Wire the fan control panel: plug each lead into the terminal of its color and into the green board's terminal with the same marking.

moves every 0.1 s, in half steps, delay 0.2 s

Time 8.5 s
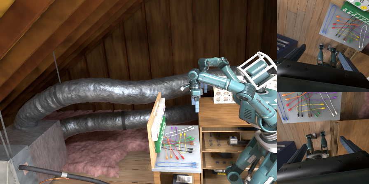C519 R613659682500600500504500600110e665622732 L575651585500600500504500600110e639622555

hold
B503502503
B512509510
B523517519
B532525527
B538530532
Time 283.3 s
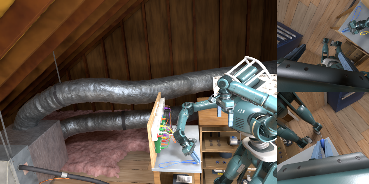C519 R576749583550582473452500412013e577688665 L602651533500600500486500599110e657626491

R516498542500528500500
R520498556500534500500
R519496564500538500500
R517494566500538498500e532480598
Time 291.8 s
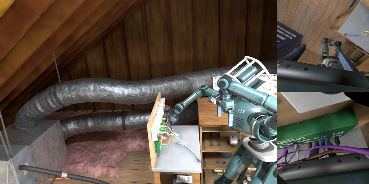C519 R537741699444582511519500598025e628679734 L602651533500600500486500599110e657626491

R555466478500476500500
R562470466500466500500
R563476454500462500500
R564482446500462500500
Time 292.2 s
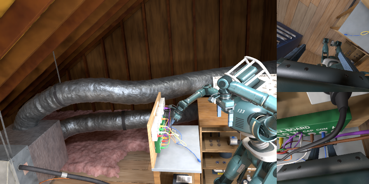C519 R546735696443582504507500600025e637679737 L602651533500600500486500599110e657626491

R559488440500462500500
R555494435500462500500
R552498429500462498500
R548500425498462498500
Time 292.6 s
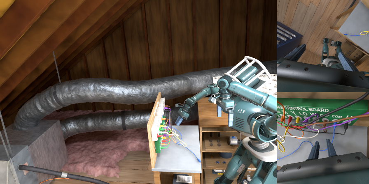C519 R559731685443582488478499598025e648679738 L602651533500600500486500599110e657626491

R542502422498462500500
R539504420500462500500
R537506417500462500500
R533508417500462500500
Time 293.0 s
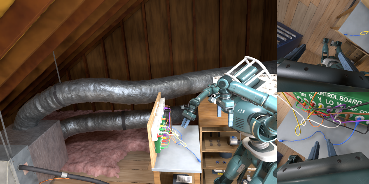C519 R570731669449582472452500588025e648679738 L602651533500600500486500599110e657626491

R529510415500462500500
R525512412500462498500
R523512414498462498500e418498477
R521514414498462500500e413494469
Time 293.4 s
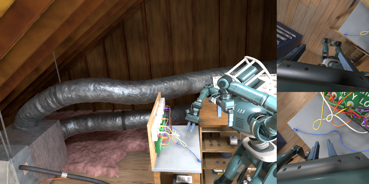C519 R577732651459582459429499570025e637679737 L602651533500600500486500599110e657626491

R517516413500462502500
R515518411500462500500
R511520413498462500500
R507524414498462500500
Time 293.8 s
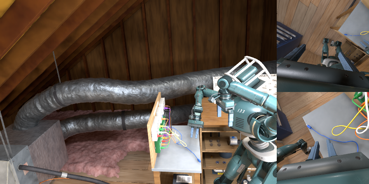C519 R582735632473582449411500547025e619678730 L602651533500600500486500599110e657626491

R505528414500462500500
R501532416500464500500e424510422
R498536425498464500500e437508425
R494540439498462500500
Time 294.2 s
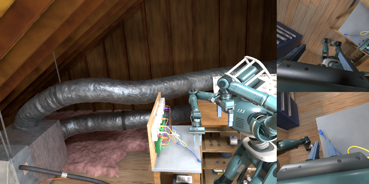C519 R584741613489582444402500519025e600681716 L602651533500600500486500599110e657626491

R494536459500468502500
R496528481500478502500
R499516494500486500500
R500508498500492500500
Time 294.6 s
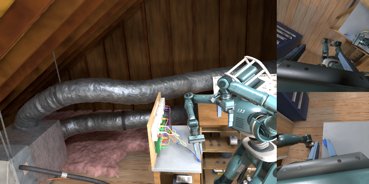C519 R583749600505582443400500492025e589683702 L602651533500600500486500599110e657626491

R500504500500496500500
hold
hold
hold
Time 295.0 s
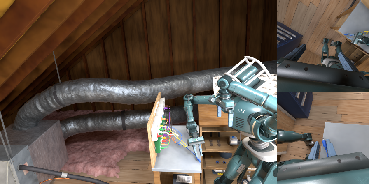C519 R583752599509582443401500485025e588685700 L602651533500600500486500599110e657626491

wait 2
R496512498500492502500
R494524495500486502500
R496530498500488500500
R500528500
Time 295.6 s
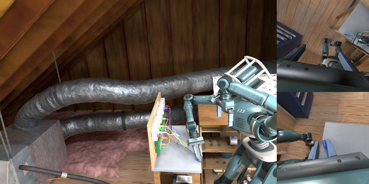C519 R582753599510582443402500483025e588685700 L602651533500600500486500599110e657626491

R500522500
R500518500
R500512500
R500508500
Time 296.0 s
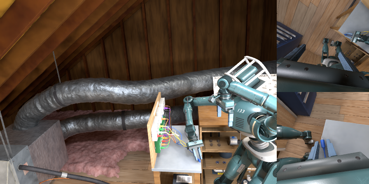C519 R582758598513582444403500477025e587689698 L602651533500600500486500599110e657626491

hold
hold
R500504500502500500475
hold
hold
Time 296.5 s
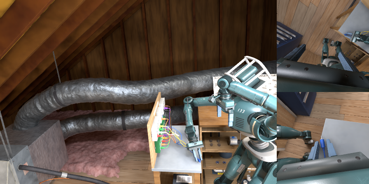C519 R582760598513582444403500477025e587690698 L602651533500600500486500599110e657626491

hold
hold
hold
hold
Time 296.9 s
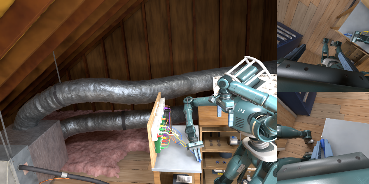C519 R582760598513582444403500477013e587690698 L602651533500600500486500599110e657626491

hold
R498492500500504500500
R498478500500508500500
R496464500500518500500
R494458501500530500500e503470512
R494460501500536500500
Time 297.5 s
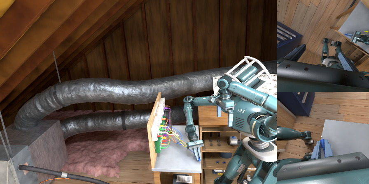C519 R582757598510582444402500482013e587689699 L602651533500600500486500599110e657626491

R494466501500534500500
R494480501498522500500
hold
R500500500
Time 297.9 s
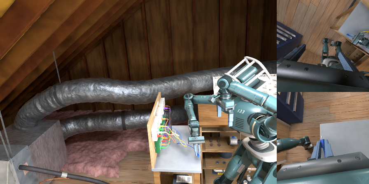C519 R580749599496582443400499506013e588683701 L602651533500600500486500599110e657627491

hold
R500498502500502500500
R499490510500508500500
R500478522502516500500
R498464540502524500500
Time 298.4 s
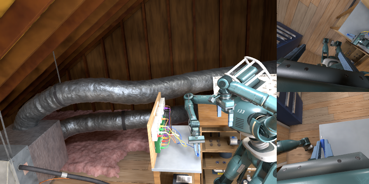C519 R580748599495582442400500508013e588683702 L602651533500600500486500599110e657626491

R494454556500532500500
R491452565500536498500
R491456569500536498500
R489458569500536500500
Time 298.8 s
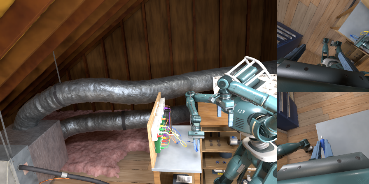C519 R579741607485582445403499525013e594681710 L602651533500600500486500599110e657627491

R487460569500536500500e556480546
R483460571500536500500
R483462571500536500500
R481462570500536498500
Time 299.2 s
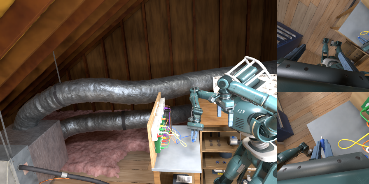C519 R577732622470582450414500551013e606677722 L602651533500600500486500599110e657626491

R479462570500536498500
R477466570500536500500
R475466570502536500500
R471466569502536500500
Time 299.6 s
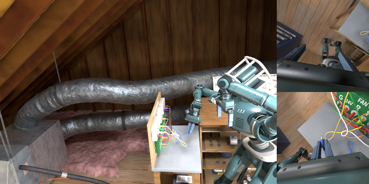C519 R573723637459582460431501573013e619675730 L602651533500600500486500599110e657626491

R469466569500536500500
R465466567500536500500
R461468564500536500500
R457470562500536500500
